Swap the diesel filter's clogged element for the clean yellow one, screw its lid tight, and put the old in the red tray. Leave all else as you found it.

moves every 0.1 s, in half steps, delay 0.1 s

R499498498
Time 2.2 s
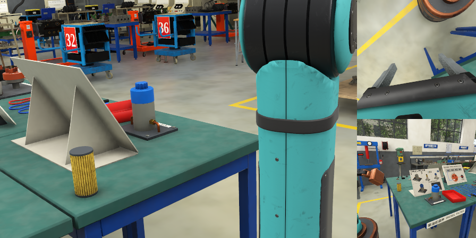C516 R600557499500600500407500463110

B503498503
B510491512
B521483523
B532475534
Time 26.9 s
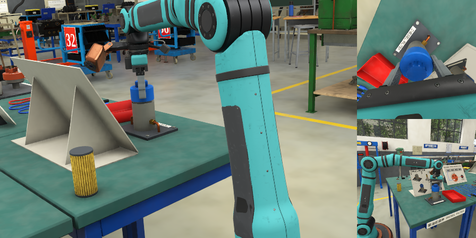C516 R469578592501600500529500404073

R500492494501348502500
R500492494501348502500
R500492494500348500500
R500492494498348501500
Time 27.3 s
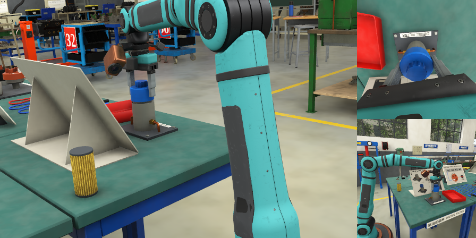C516 R469577593500600500590500456073

R500492494498356501500
R500492494498394501500
hold
R500496494499474498500
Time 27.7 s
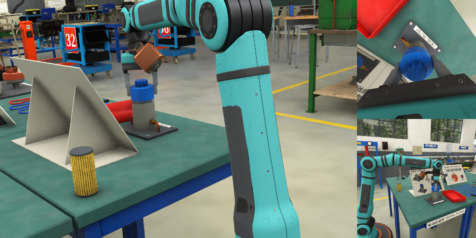C516 R469577592499600500599501517073

hold
hold
hold
R500468494498506501500
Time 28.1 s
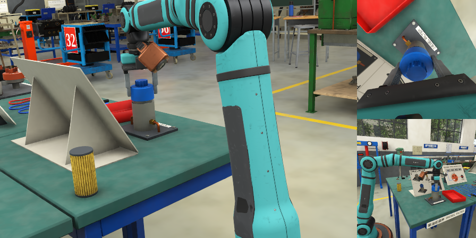C516 R469577592500600501598500520073

R502438493498516501500
R515406486498532501500
R534400478500548500500
R568436459500564500500
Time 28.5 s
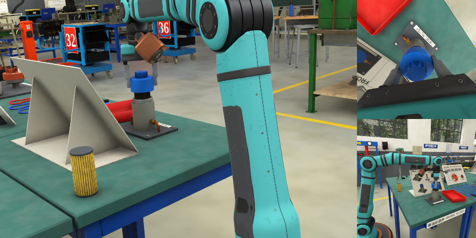C516 R471566591500600500600500507073

R598486440500574500500
R617538427500576500500
R622568423500576500500
R615594427500574500500
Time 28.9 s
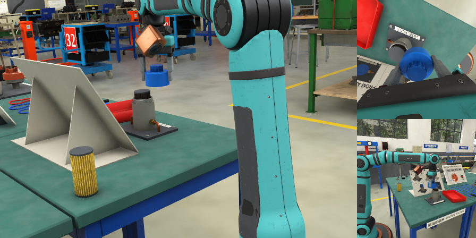C516 R487568582499600500594501467073

R604614434499576498500
R583632448499574498500
R562640460499570498500
R538630473500558500500
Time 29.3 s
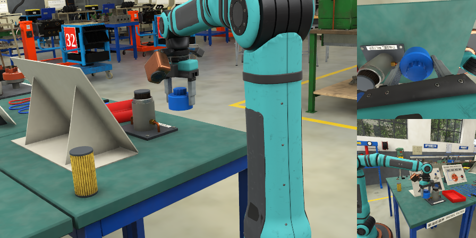C516 R502587573500600500574500432073

R521608484500546500500
R510576491
R505548495500516500500
R501526496
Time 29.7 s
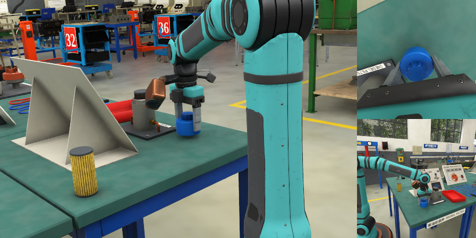C516 R504602572500600500559500419073

hold
R499502498
hold
hold
hold
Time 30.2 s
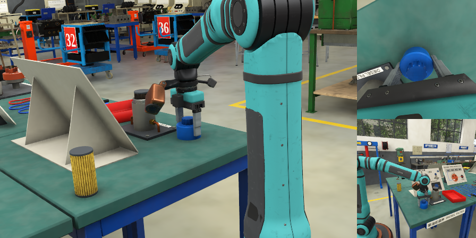C516 R504604572500600500558500418073

hold
R501496498501500502526
R501494498
R501492498
R499486498
R499464498500506500500
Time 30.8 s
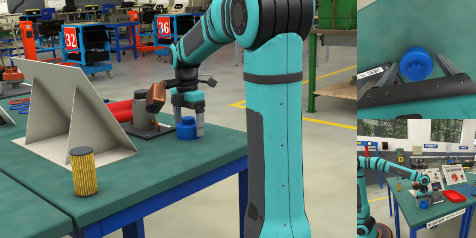C516 R504603571500600500558500418099

R497436497499514502500
R489402499496528507500
R477380506495544512491
R455372516493570521500
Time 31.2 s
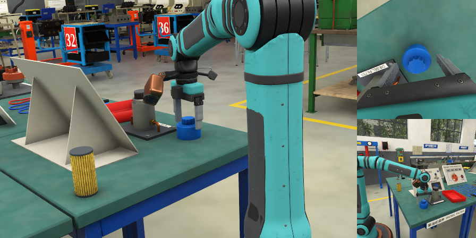C516 R504593572497600499550500413097

R431376527493592527500
R409392537495610535500
R392408546500622537500
R386422554507626540500
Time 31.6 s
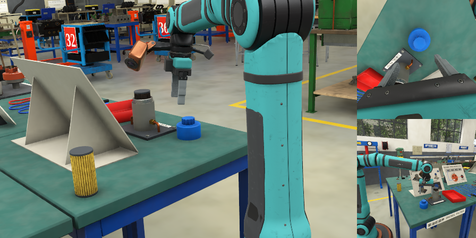C516 R493575576483599500503501400090

R387432558513626540500
R401446554520622536500
R417460547523618533500
R441478535526604526500
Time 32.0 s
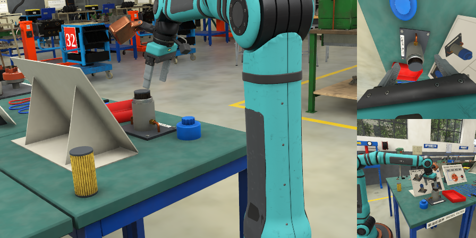C516 R476565585472593522440501420090

R465496524524586520500
R485502512518558514500
R495506505512532507500
hold
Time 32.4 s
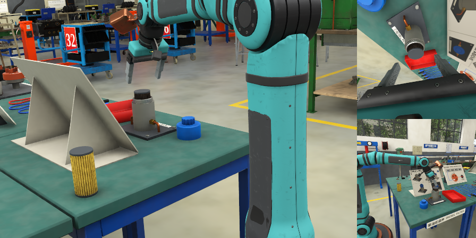C516 R471564589478587543411500455090

hold
R499498498
hold
R499498498500500500496
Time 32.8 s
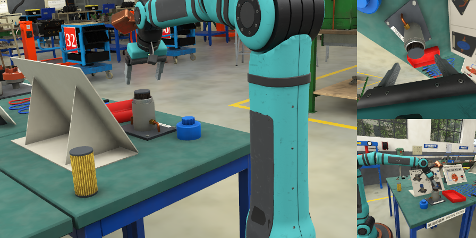C516 R471565589479586546409500458090

R497510505
R494528516
R489546522
R489556522
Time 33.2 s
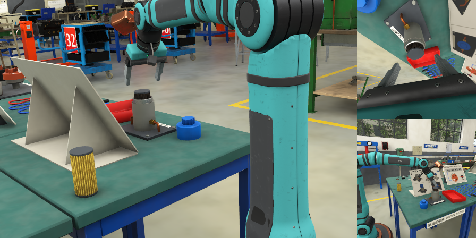C516 R470567591479586546409500458086

R492552515
R496540507500500500460
R501524502500500500460
R502508499500500500460
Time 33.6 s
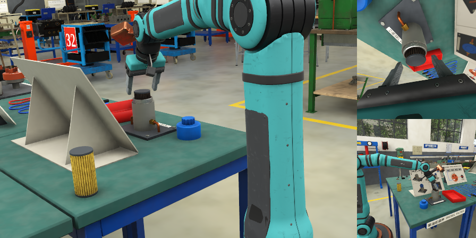C516 R469575593479586546409500458054

R501502498500500500490
R499502498500500500490
R499502498500500500490
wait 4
R499476498
R499450498
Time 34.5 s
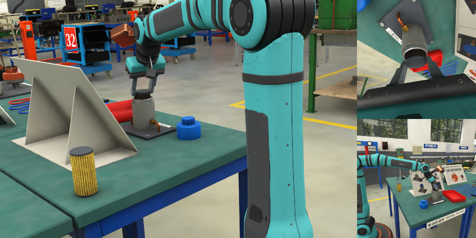C516 R469576593479586546409500458051

R501416498
R501396498
R502382499
R497382503
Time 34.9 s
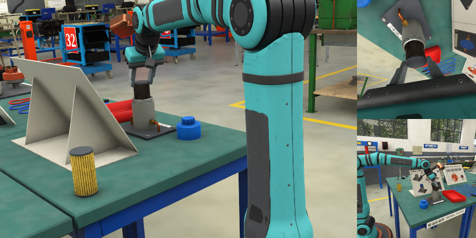C516 R469564593479586546409500458051

R488388518
R473406538
R455446570
R439492595500498500500
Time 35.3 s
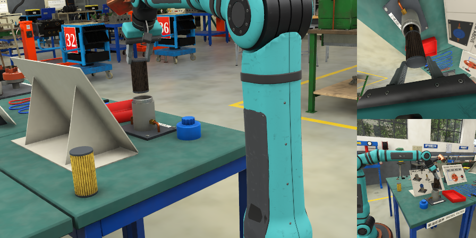C516 R467549596479586546409500458051

R429528613
R424550618
R423558620502498501500
R422562618
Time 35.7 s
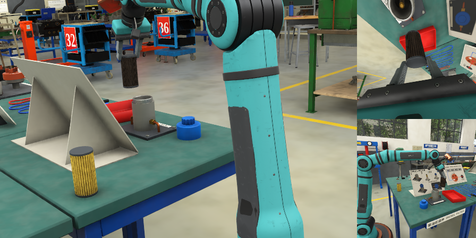C516 R455551614478587545410500457051

R426562615502498501500
R430562608502498499500
R446558583
R465554553502498499500
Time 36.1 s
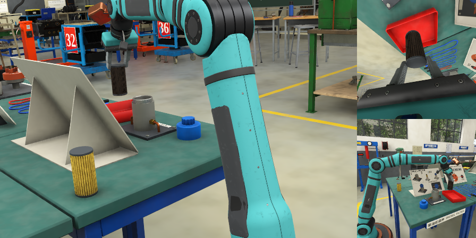C516 R444562632478586545410500456051

R482536526
hold
hold
hold
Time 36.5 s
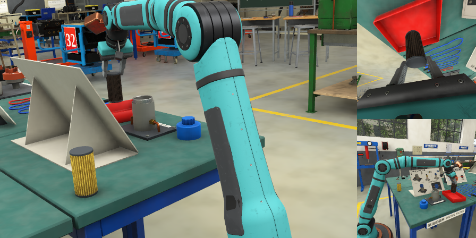C516 R441568637478586546410500455051

hold
hold
R499522498
R501546498
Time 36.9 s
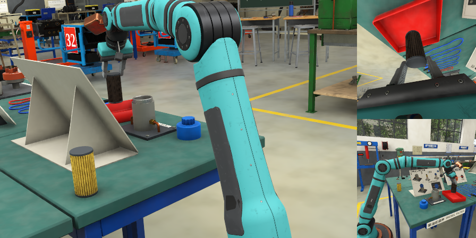C516 R440568638478586546410500455051

R501564498
R501566498
R501552496
R501538496
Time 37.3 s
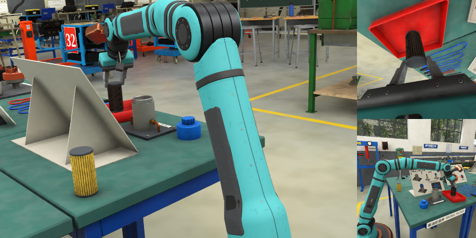C516 R441579638478586546410500455051

R501520496
hold
hold
hold
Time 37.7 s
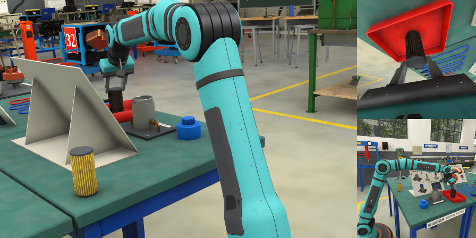C516 R441582638478586546410500455051

hold
R499496498500500500540
R499494498
R499492498
R501486498500498500500
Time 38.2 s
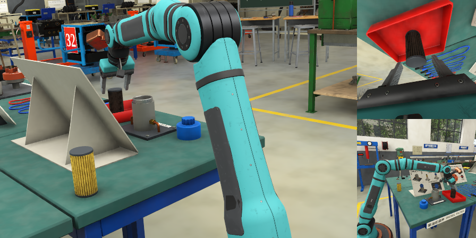C516 R441581638478586545410500455091

R501466496500494500500
R503442487498490501500
R513424455498484501500
R526418420498482499500
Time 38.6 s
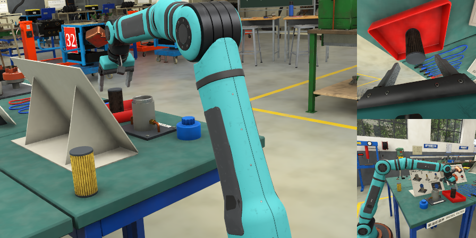C516 R441577637476586544412500452091

R538428382498482499500
R547440359499482498500
R550454348498484499500
R553458343498484499500
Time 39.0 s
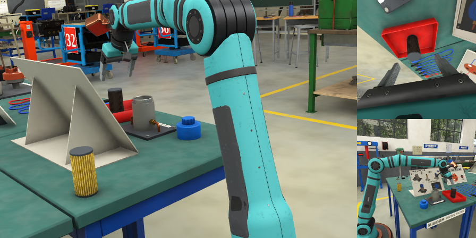C516 R447566620473587541417500444091

R554460340498484499500
R554460340498484499500
R554460338498484499500
R552460339498484499500
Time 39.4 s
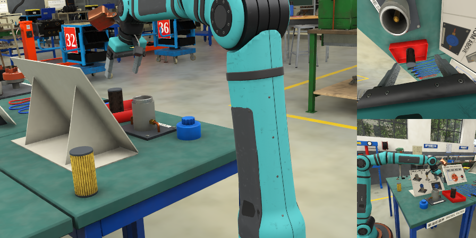C516 R455560595470587538422501437091

R545460337498484499500
R538460336498484499500
R525460334498484499500
R515458332498484499500
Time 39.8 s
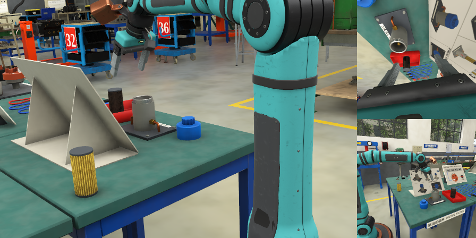C516 R462554570467588535428501431091

R500458332498484499500
R487458331496484499500
R474460335496484499500
R464460336498484499500
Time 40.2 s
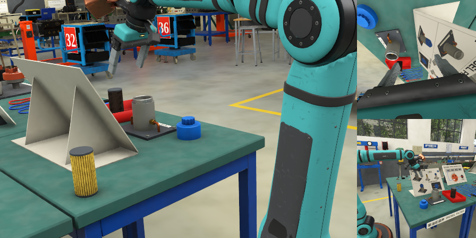C516 R462548544465588531434501425091

R458460337498484499500
R456462336498484499500
R453468335498484499500
R453480335498482499500
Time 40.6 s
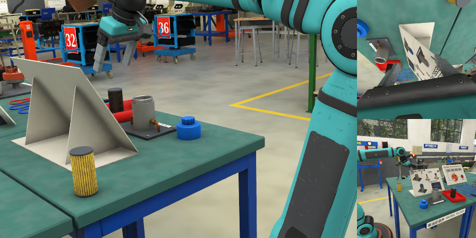C516 R456542519464589528441501420091

R454502336496480499500
R455528342496480499500
R460564360496478499500
R466598381498478499500
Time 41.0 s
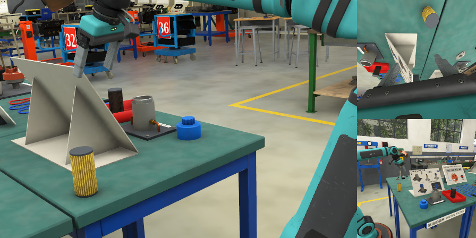C516 R449543494462590524449501414091

R476626413498480499500
R484638442498482499500
R491624467
R495598483498490501500
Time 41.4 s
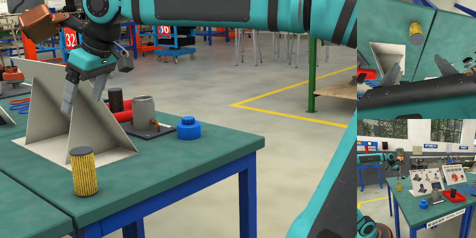C516 R445562481461590519458501409091

R498562492
R499534496
hold
hold
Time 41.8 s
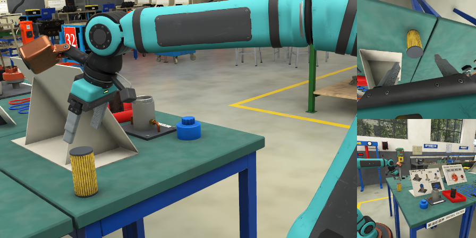C516 R445572480460590517461501408091

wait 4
R502500499
hold
hold
R502498499
hold
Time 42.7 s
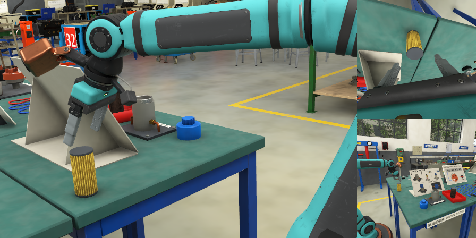C516 R445573480460590517461500408091

hold
R502518501500500500495
R501538504
R492554508
R482554511
